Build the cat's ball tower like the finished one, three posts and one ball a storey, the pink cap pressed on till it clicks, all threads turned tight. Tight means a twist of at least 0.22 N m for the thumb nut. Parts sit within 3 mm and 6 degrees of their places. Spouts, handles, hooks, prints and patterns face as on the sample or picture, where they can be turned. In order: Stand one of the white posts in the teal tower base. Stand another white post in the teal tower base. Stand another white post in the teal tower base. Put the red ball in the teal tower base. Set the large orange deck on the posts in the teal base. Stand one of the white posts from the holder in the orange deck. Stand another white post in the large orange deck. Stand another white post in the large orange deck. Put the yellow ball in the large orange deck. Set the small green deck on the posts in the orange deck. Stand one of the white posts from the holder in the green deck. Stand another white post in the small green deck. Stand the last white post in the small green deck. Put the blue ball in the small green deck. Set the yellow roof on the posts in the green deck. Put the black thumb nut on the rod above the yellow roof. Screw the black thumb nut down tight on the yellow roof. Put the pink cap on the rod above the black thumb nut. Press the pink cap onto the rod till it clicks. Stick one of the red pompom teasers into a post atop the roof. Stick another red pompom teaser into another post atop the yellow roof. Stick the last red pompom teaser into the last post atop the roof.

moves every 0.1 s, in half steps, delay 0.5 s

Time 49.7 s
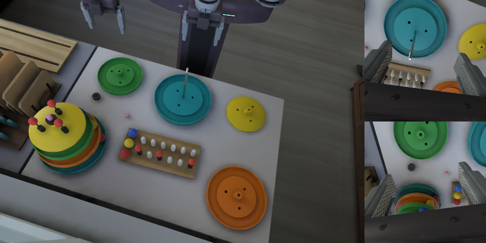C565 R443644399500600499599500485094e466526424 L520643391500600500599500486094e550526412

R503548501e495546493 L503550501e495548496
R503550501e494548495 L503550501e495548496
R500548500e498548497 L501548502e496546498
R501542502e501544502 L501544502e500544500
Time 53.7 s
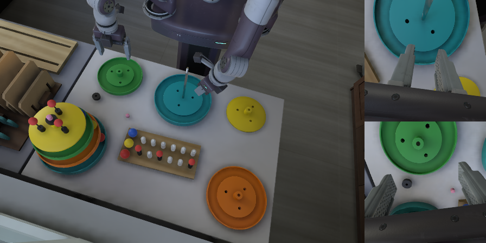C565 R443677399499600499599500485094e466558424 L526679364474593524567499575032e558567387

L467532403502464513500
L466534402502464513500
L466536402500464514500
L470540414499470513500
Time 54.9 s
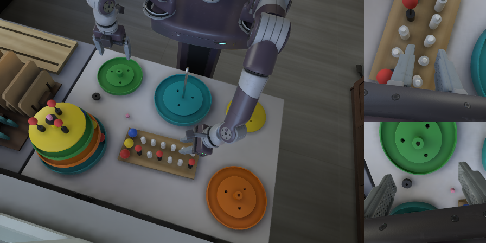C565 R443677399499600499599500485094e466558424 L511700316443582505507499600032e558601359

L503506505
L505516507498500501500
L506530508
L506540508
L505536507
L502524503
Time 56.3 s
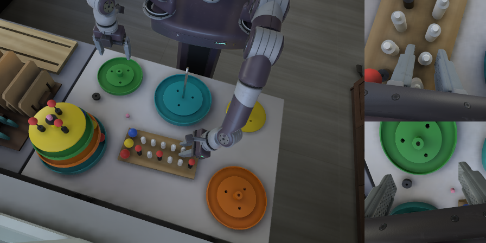C565 R443677399499600499599500485094e466558424 L511711317443582504507500600032e557610357

L501496502
L501486502
L501470502
L502448503
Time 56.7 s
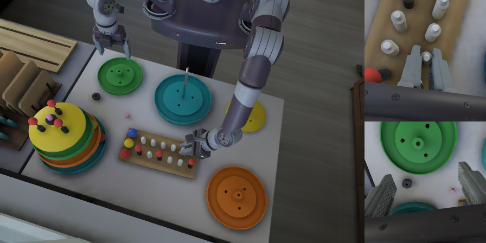C565 R443677399499600499599500485094e466558424 L511712317443582504507500600016e557610357

L504432512
L511436536500502500500
L516454562500504500500
L522474584500506500500
L528486600502508499500
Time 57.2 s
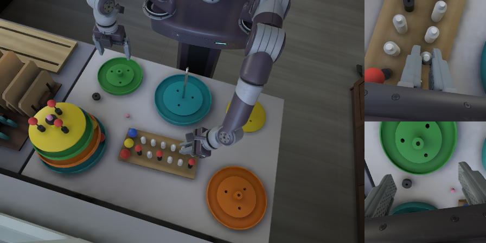C565 R443677399499600499599500485094e466558424 L511708317443582504507500600016e557608357

R501498502 L530494606503508501500
L529496609503508501500
L529494609503508501500
L529494609500508500500e508470533
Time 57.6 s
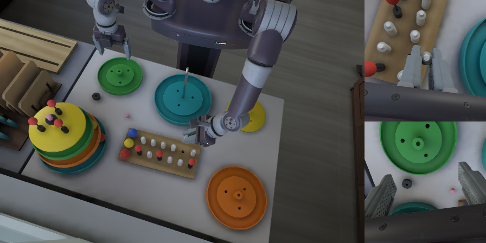C565 R443677399499600499599500485094e466558424 L514696326443582504508501600016e559595363

L529494609500508500500e508474533
L528496607502506499500e507478531
L521506597502506499500
L513516581500506500500
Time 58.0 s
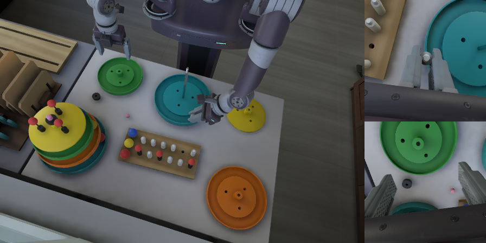C565 R443677399499600499599500485094e466558424 L519695347443582507513501599016e561586370

L496534554
L481546528
L478544510
L483532504500500500500
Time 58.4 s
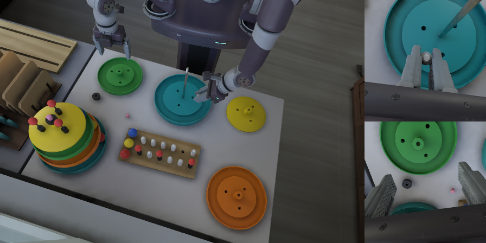C565 R443677399499600499599500485094e466558424 L525694369443582509517501599016e563580378

hold
L499504503
hold
hold
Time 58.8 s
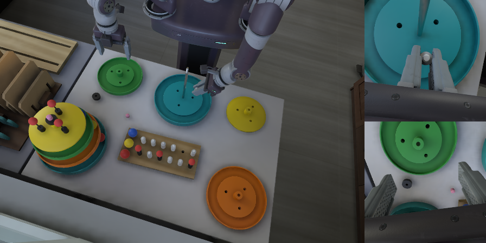C565 R443677399499600499599501485094e466558424 L523702378444582511520500598016e560584379

hold
L502502499
L502506499
L503508501
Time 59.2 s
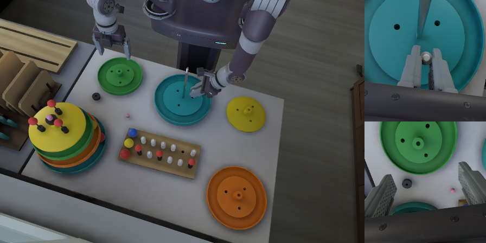C565 R443677399499600499599500485094e466558424 L521705379444582511519500598016e557588378

L503508501
L503508501
L501510502
L501510502
L501510502
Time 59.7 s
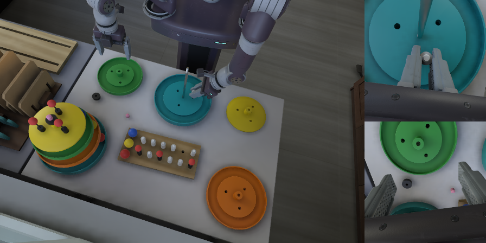C565 R443677399499600499599500485094e466558424 L521706378444582511520500598016e557589377

hold
L501504502500500500500
hold
hold
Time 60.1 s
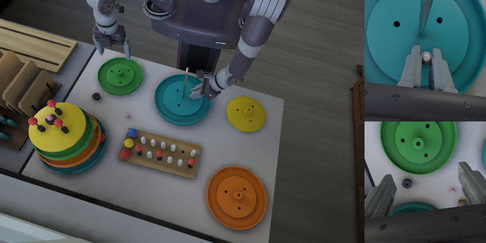C565 R443677399499600499599500485094e466558424 L522708378444582511519500598016e557591376

L501502502
L501500502500500500510
L501500502500500500507
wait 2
R503498501500500500460 L503496501
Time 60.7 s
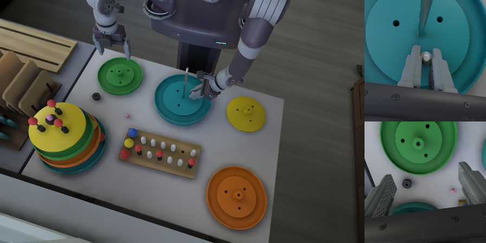C565 R443677399499600499599500485094e466558424 L522709378443582511519500598016e557592376

R508500494502504499460 L506484501
R517502486503510498460 L512470499
R531506471506520498500 L527450496
R544510458509526499500 L541438489500498500522
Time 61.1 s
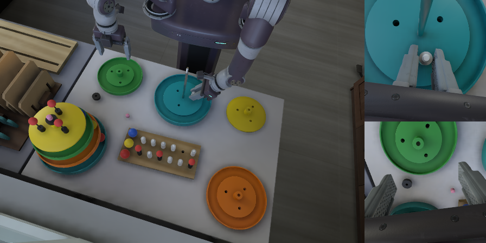C565 R443677399499600499599500485094e466558424 L522709378443582511519500598023e557593376

R554512448510532498460 L545448464500492500500
R559512442511534495471 L543468439502486499500
R561512441511536495500 L537486413502478499500
R560514439512536492500 L535494396501474497500
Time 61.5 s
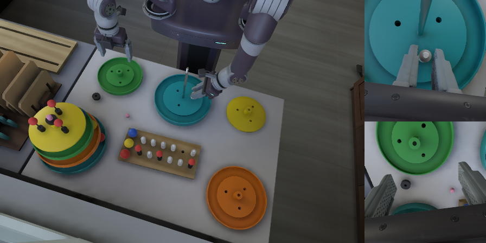C565 R445677397501600501598500480094e466558422 L523705378444582511519500598023e558590377

R560514439512536492500 L534498391501472497500
R560512439509536492500 L533498390501472497500
R563512440509536492500 L533498390498472497500
R563512440508536490500 L535496388498470497500
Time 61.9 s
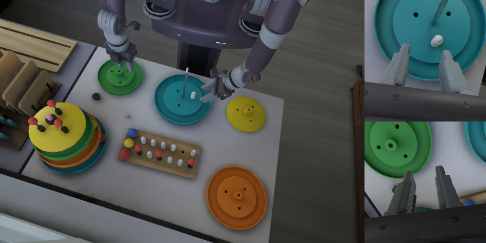C565 R456680386504600509591501458032e468561412 L532695369443582507512500599045e567580378

R562514438506536488500 L535496388499470498500
R562514438506536488500 L533498390501472497500
R560512436506538488500 L533498390499472496500
R562512435506538488500 L535498388498470497500
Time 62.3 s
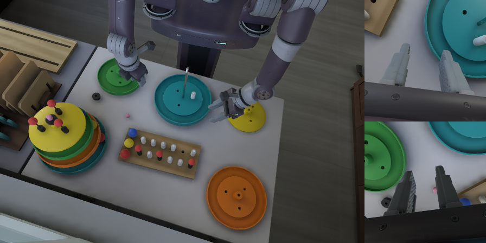C565 R469683373512598516577501436032e472567401 L539695345444583496492499600045e573582372

R562512435504536488500 L536496390499470498500
R562512435503536486500 L534496391499470498500
R562512435503536486500 L533496390501470497500
R560512436503538486500 L533496390501470497500
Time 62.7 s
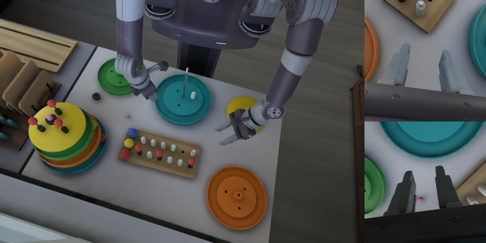C565 R482686360523596518558501419032e475574391 L546695322447584486472499596045e577586366

R561512433501538487500 L532496395498472497500
R560510432500538486500 L530498406498476497500
R560510432499536484500 L522498429499482498500
R560510432499536484500 L513498455499486498500
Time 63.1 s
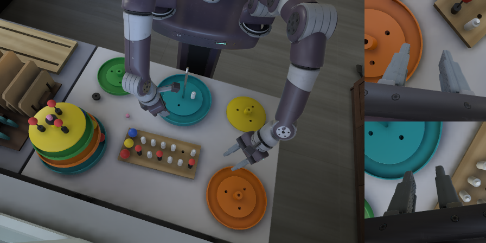C565 R494689346535593514536501407032e478581383 L554695299453585476453499588045e580592360

R558512433498536487500 L505496479
R555512435496536488500
R546520444496532488500
R536528453496524491500 L497498502
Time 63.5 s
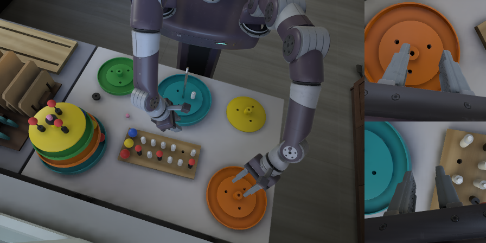C565 R507692332546589505510501401032e482589377 L561694278459586468438500578045e581603354

R522532472495516493500
R508528487
R501516497
hold
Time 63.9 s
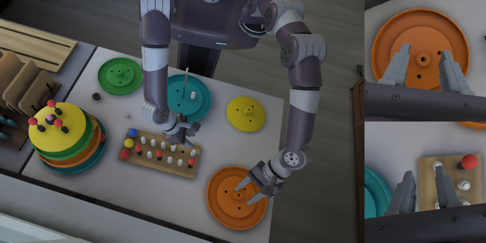C565 R519695318553584493486501401032e486597373 L562694274461586466434500575045e582608353

hold
hold
hold
hold
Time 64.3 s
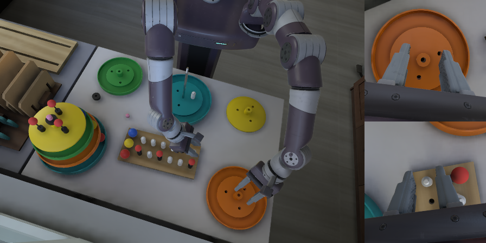C565 R523701313556582487476500403032e489604370 L562694274461586466434500575045e582608353

R498496504 L497496502
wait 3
R499506503
R501516504
R499530506
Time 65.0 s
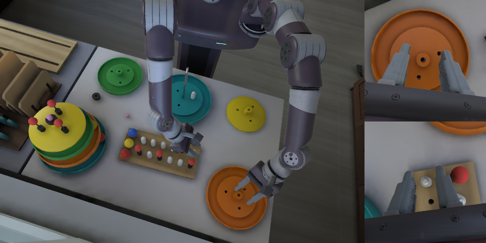C565 R523702313556582486476500403032e489604370 L561694274461586466434500575045e581608353

R499538506
R499534503
R500524500
R499512503
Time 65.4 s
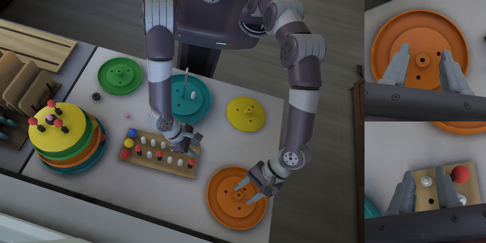C565 R523702313556582486476500403032e489605370 L561694274461586466434500575045e581608353

R499504503
hold
hold
R498498501500500500477
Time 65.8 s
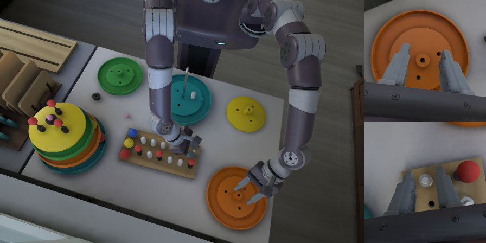C565 R523710314556582487476500403032e489610368 L561694274461586466434500575045e581608353

hold
hold
hold
R499496503
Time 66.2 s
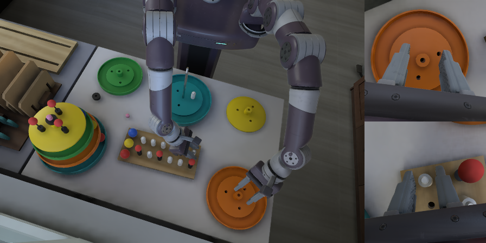C565 R523711314556582486476500403032e489612368 L561694274461586466434500575045e581608353

R499484503
R499468503
R497446507
R493430515
R485436537
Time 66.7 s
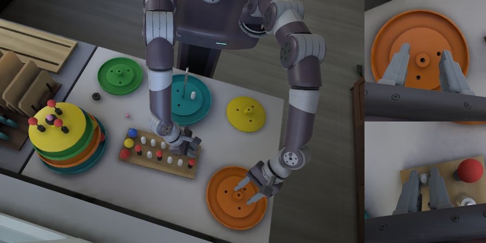C565 R523711314556582486476500403016e489612368 L561694274461586466434500575045e581608353

R474454564
R465474587 L498498504
R462486599
R458492604
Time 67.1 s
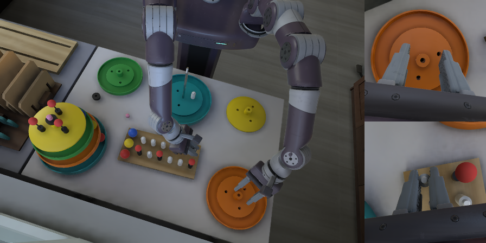C565 R523705314555582486476500403016e489607369 L561694274461586466434500575045e581608353

R457494607
R457494607
R459496606
R466502599
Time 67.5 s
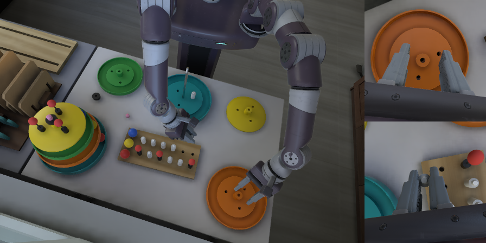C565 R518695325555582486476499403016e486593376 L561694274461586466434500575045e581608353

R477512589
R497532566
R514546541
R518544522500500500500
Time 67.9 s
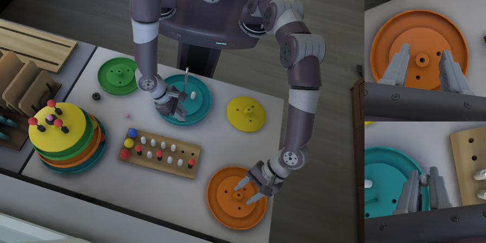C565 R510694346555582486476499403016e480584385 L561694274461586466434500575045e581608353

R514532513
R507516507
R503504505
hold
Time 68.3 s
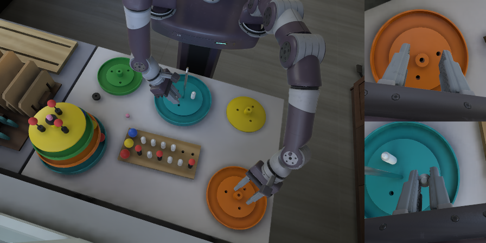C565 R505697364556582486476500403016e476583391 L561694274461586466434500575045e581608353

hold
R500500500
R500504500
R502508499
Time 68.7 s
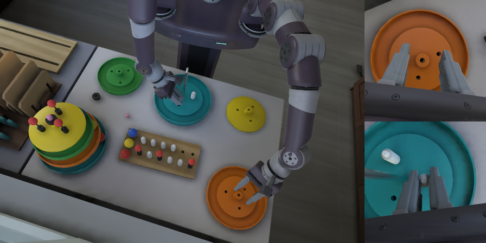C565 R508704367556582486476500403016e478589389 L561694274461586466434500575045e581608353

R501508502
R501508502
R499508503
R499510503
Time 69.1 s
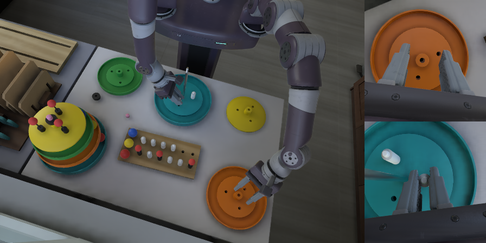C565 R509704367556582486476500403016e478589389 L561694274461586466434500575045e581608353

R499510503
R499508503
R498504501
hold
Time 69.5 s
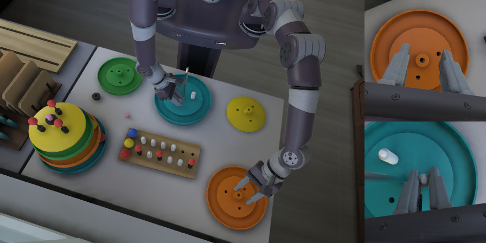C565 R509706367556582486476500403016e478591388 L561694274461586466434500575045e581608353

hold
hold
R498498501500500500500
hold
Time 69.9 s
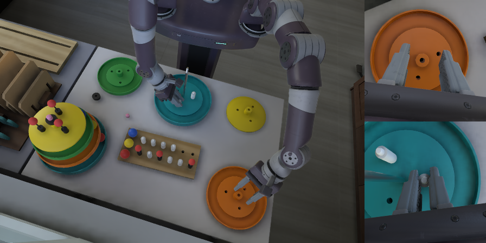C565 R509708367556582486476500403016e478593387 L561694274461586466434500575045e581608353

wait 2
R501498502500500500510
R501500502500500500507
hold
R497492502
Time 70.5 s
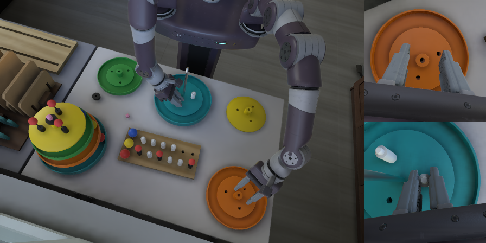C565 R509708367556582486476500403016e478593387 L561694274461586466434500575045e581608353

R493478505
R484460501
R471442496500500500509
R467442477500502500500
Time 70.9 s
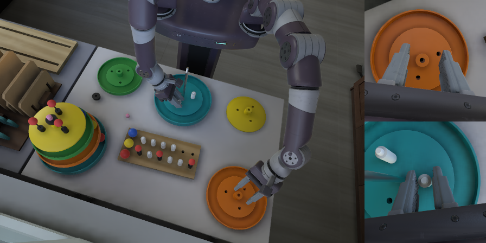C565 R509708367556582486476500403023e478593387 L561694274461586466434500575045e581608353

R474458452
R488478426502504499500
R499492408500508500500
R504498397500510500500
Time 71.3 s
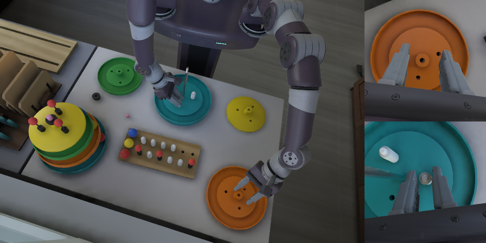C565 R507704367556582486476500403023e477589389 L561694274461586466434500575045e581608353

R506500396500508500500
R505500395498508501500
R505500395497510499500
R506506406497510499500
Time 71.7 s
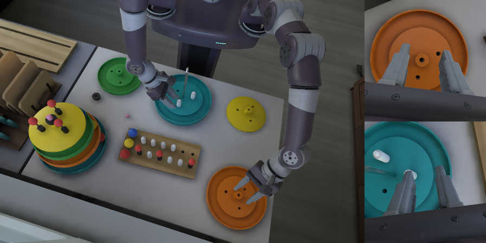C565 R502695357556582486474500403032e474583389 L561694274461586466434500575045e581608353

R505518423
R504526449498504501500
R500528476
R498520494497502499500
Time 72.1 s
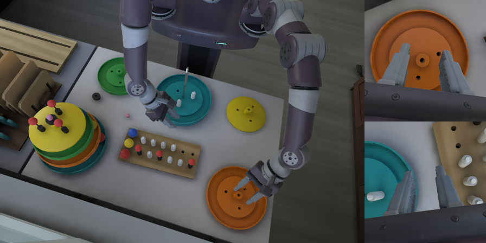C565 R503695335554582483469501405032e476588381 L561694274461586466434500575045e581608353

R498508501
hold
hold
R501500502
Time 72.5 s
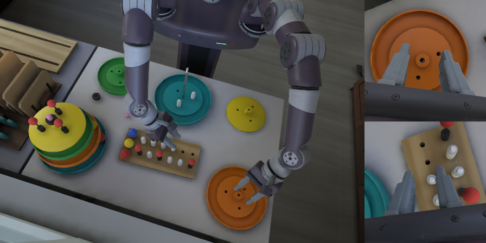C565 R504699319554582481465501406032e477597374 L561694274461586466434500575045e581608353

R501506502
R499516503
R499528503
R499536503
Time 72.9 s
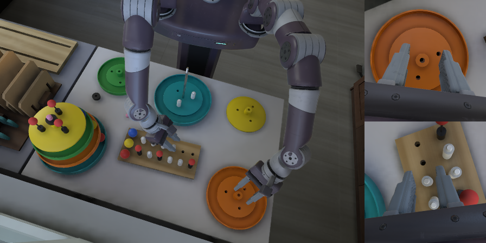C565 R503702318554582479464500407032e477600373 L561694274461586466434500575045e581608353

R499534503500502500500
R498524501
R498510501
R499504503
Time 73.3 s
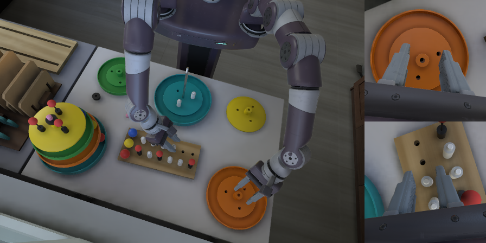C565 R504704318554582479464500407032e477601373 L561694274461586466434500575045e581608353

R499500503
hold
R499498503500500500477
hold
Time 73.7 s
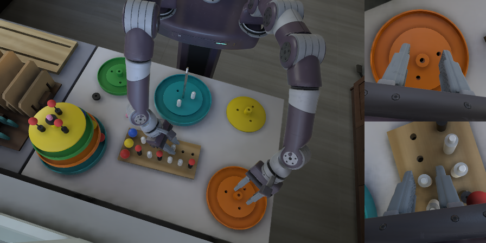C565 R504711318553582479463500407032e477607371 L561694274461586466434500575045e581608353

hold
hold
R500496500
R500486500
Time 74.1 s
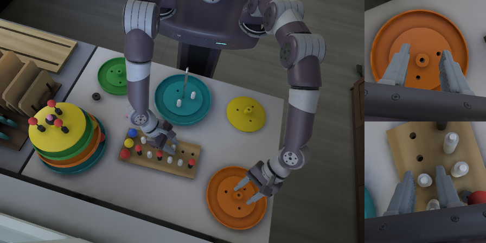C565 R503711318553582479463500407032e477607371 L561694274461586466434500575045e581608353

R499472503
R499448506
R498432511
R493436532500498500500
R488454557500496500500
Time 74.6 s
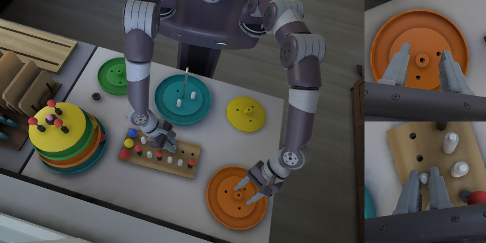C565 R504711318553582479463500407016e477607371 L561694274461586466434500575045e581608353

R484472582500494500500
R482486597502494499500
R484494606502494499500
R486496610502492499500
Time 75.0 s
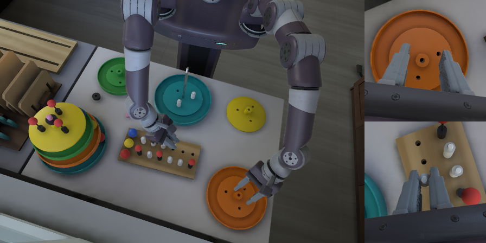C565 R503700319553582479463500407016e477599374 L561694274461586466434500575045e581608353

R489496610
R496496610503494501500
R503496610501492502500
R507496609500492500500
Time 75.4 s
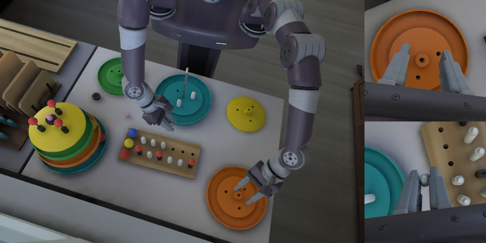C565 R500695336554582480466499406016e475588381 L561694274461586466434500575045e581608353

R512496609502494499500
R515498606502494499500
R519506591502494499500
R522518570502494499500
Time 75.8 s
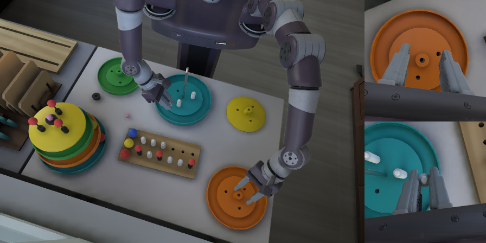C565 R498694358554582482470500405016e472582390 L561694274461586466434500575045e581608353

R523534537
R524546510
R519542496
R514530495
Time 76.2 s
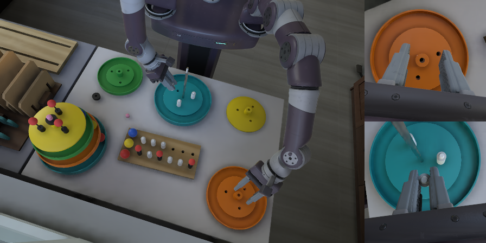C565 R501694379555582484474499404016e472578400 L561694274461586466434500575045e581608353

R508514497498500501500
hold
hold
hold
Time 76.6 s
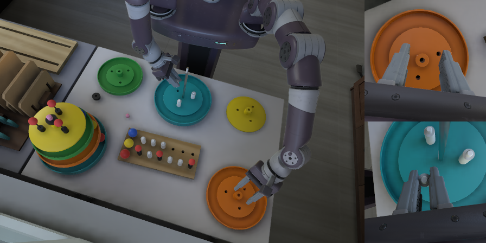C565 R506702386556582487476501403016e474584399 L561694274461586466434500575045e581608353

R499500503
R499504503
R498506501
R498508501
